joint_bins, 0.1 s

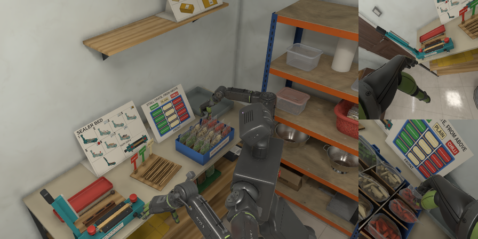R joints 100 90 -106 82 93 -52 -1, 432 -589 118, -9 3 -100, 99 -12 -9, 2, tips 14 37 124, 21 56 125, 4 54 125, -10 40 66, -21 39 59. L joints 50 113 -15 131 106 -75 33, 307 358 345, 0 0 -100, -100 0 0, 96, tips 15 12 123, 21 -106 124, 4 -106 125, -13 -107 122, -28 -104 102. Torso joints 398. Base. Camera -59 1019 1361, 31 -74 -60, -93 -37 -4

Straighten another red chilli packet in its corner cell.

128 126 128 126 128 126 130 1 128 128 128 128 128 128 128 128 128 128 128 128 128 128 128 128 128 128 128 128 128 128 255 128 128 128 128 128 128 128 128 128 128 128 128 128 128 128 128 128 128 128
